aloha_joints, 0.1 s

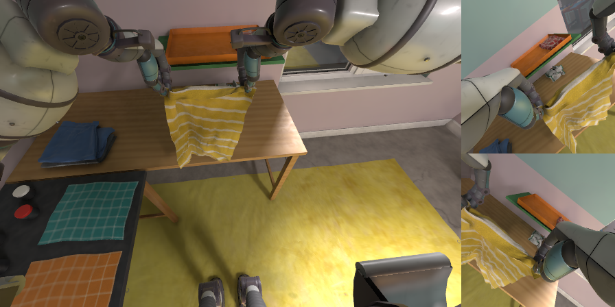R joints 103 53 -81 135 60 -84 73, 546 -98 463, 9 2 -100, 98 18 9, 0, tips 21 53 151, 28 70 154, 6 67 153. L joints 68 46 -40 135 53 -102 54, 551 138 465, 8 -2 -100, -98 18 -9, 0, tips 23 -55 150, 29 -75 154, 6 -71 153. Torso joints 558. Base. Head -6 54. Camera 114 -7 748, 58 -6 -81, -10 -100 0
[1.180, 0.807, -0.691, 2.358, 0.921, -1.782, 0.938, 0.00, 0.023, -0.055, 0.150, 0.029, -0.075, 0.154, 0.006, -0.071, 0.153, 1.799, 0.925, -1.417, 2.359, 1.048, -1.460, 1.269, 0.00, 0.021, 0.053, 0.151, 0.028, 0.070, 0.154, 0.006, 0.067, 0.153, 0.558, 0.000, 0.000, 0.000, -0.099, 0.951]

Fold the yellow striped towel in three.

[1.180, 0.807, -0.691, 2.358, 0.921, -1.782, 0.938, 0.00, 0.025, -0.073, 0.142, 0.029, -0.056, 0.147, 0.007, -0.065, 0.150, 1.799, 0.925, -1.417, 2.359, 1.048, -1.461, 1.269, 0.00, 0.025, 0.075, 0.141, 0.029, 0.052, 0.147, 0.007, 0.060, 0.150, 0.558, 0.000, 0.000, 0.000, -0.097, 0.951]
